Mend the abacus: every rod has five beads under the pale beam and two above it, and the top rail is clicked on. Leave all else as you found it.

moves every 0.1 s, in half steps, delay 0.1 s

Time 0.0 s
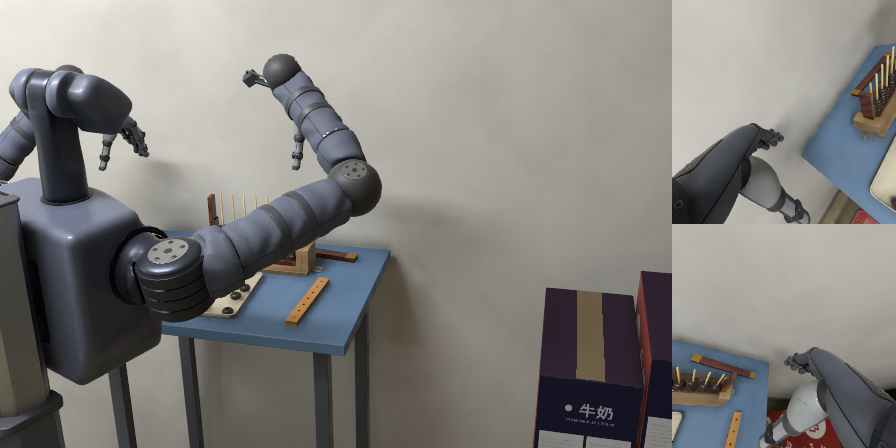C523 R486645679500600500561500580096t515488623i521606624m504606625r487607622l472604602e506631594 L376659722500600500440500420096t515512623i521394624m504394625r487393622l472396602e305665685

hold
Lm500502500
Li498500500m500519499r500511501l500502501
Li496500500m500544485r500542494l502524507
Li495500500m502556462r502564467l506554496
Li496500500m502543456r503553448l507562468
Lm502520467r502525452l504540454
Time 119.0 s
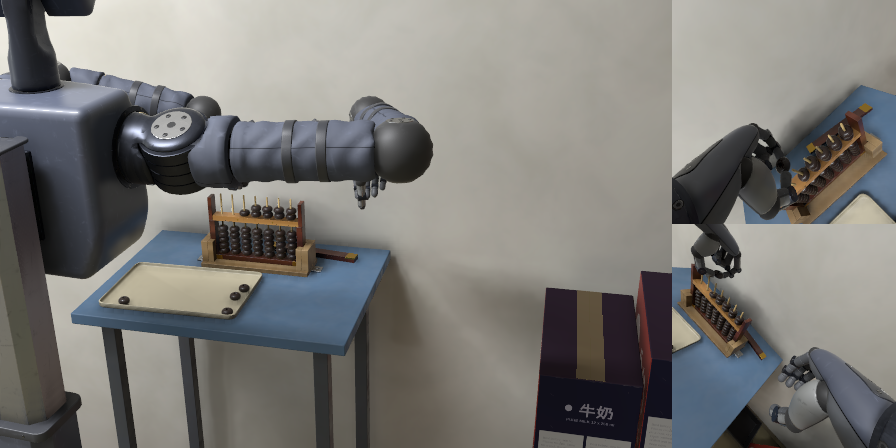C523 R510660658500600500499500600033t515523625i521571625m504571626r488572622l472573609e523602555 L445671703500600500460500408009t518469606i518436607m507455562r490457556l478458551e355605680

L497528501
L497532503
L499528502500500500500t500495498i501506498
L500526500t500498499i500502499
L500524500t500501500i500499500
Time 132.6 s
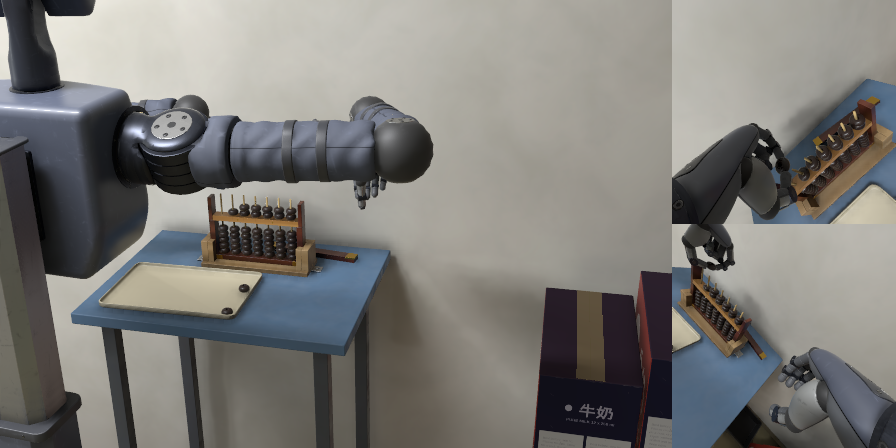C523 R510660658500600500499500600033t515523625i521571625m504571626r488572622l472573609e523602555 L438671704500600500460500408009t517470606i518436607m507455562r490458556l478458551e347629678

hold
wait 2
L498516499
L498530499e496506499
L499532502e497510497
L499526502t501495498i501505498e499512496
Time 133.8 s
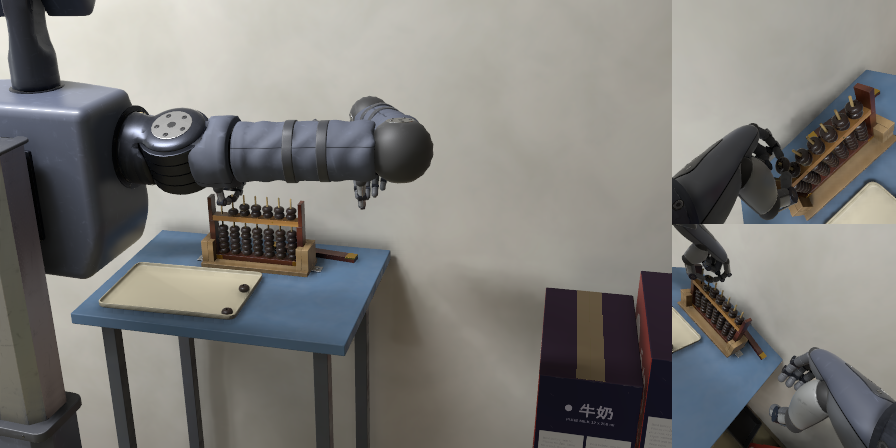C523 R510660658500600500499500600033t515523625i521571625m504571626r488572622l472573609e523602555 L438681704500600500460500408011t518471606i518434607m507455562r490458556l478458551e347633677

L500448494t499502500m500500501r500500501l500500501
L502452465m500501505r500500503l500502504
L506476433500498500500m500502507r500501504l500501503
L513510418500496500500m500501508r500502507l501502505e519512493
L515540419500496500500m499500506r500501504
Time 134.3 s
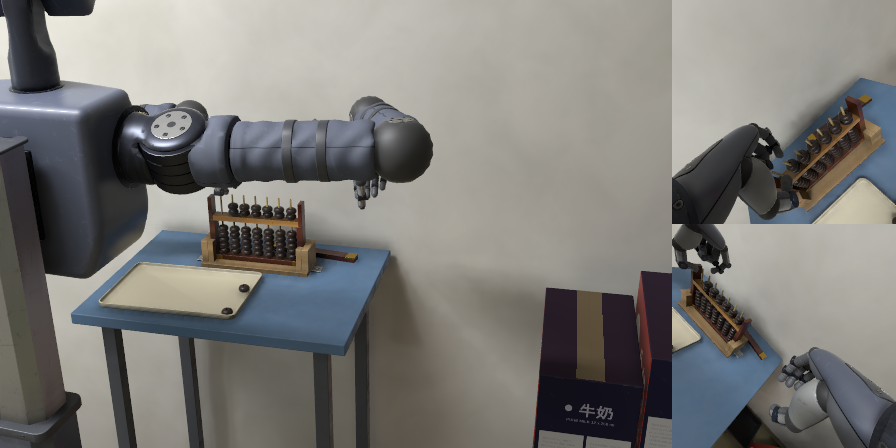C523 R510660658500600500499500600033t515523625i521571625m504571626r488572622l472573609e523602555 L439672697500600500461500408015t517474606i518433607m507456567r490458559l478460554e348631677

L516562429500496500500m499500505r500500504l500500503
L516576440498496499500r500500502l500500503
L517582446498496499500m500500502r500500502l500500502
L514582448500496500500r500500502e525540472
L514580448500496500500r500500502l501500501
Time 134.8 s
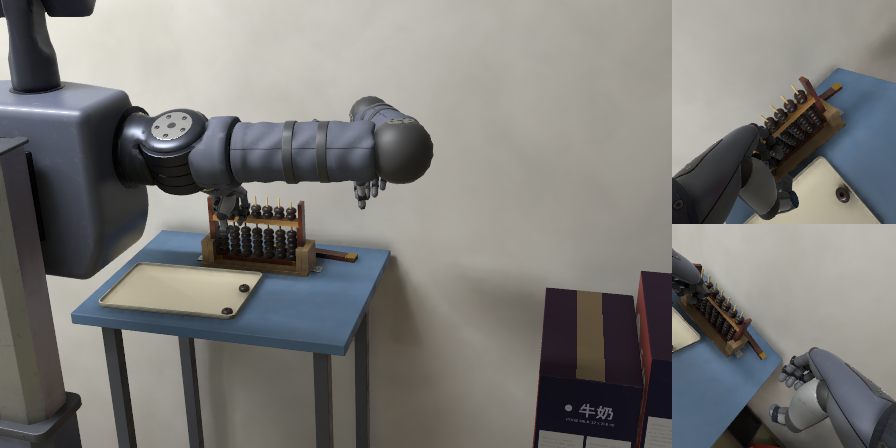C523 R510660658500600500499500600033t515523625i521571625m504571626r488572622l472573609e523602555 L443689679501600500465500407015t517474606i518432607m506457574r490459564l478461558e354641672

L515578450500496500500
L512566460500496500500
L508546469
L503524484
hold
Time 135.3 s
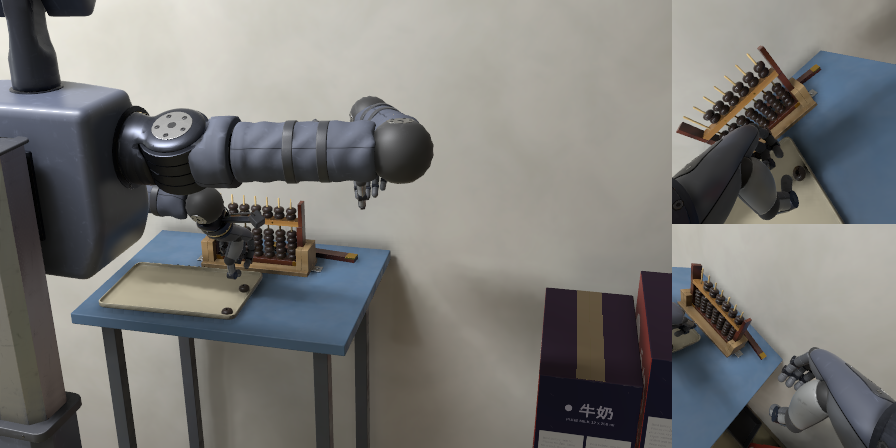C523 R510660658500600500499500600033t515523625i521571625m504571626r488572622l472573609e523602555 L446707667500600500468500405015t517474606i518432607m506457574r490459566l479461559e360651664

L500500500
hold
L500500500
hold
L499500502
hold
L499498502
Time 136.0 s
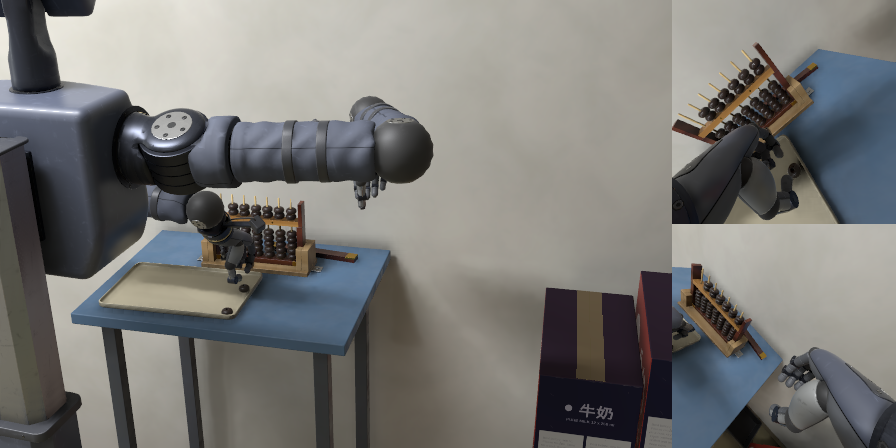C523 R510660658500600500499500600033t515523625i521571625m504571626r488572622l472573609e523602555 L447708666501600500467500405015t517474606i518432607m506457574r490459566l479461559e360651663

hold
hold
hold
L498526499e504504495
L498550499
L498548499
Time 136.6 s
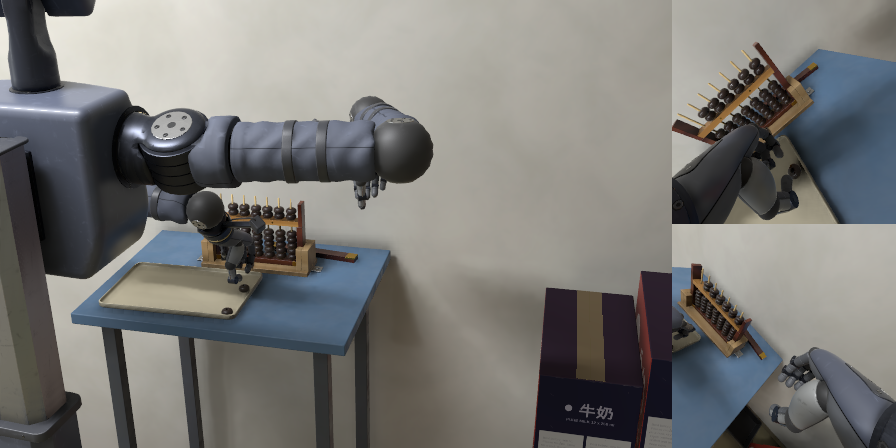C523 R510660658500600500499500600033t515523625i521571625m504571626r488572622l472573609e523602555 L447710667500600500468500405015t517474606i518432607m506457574r490459566l479461559e360652663

L501530498500498500500e501522484
L501514498
hold
Li499499501
Lt501496500i500503501
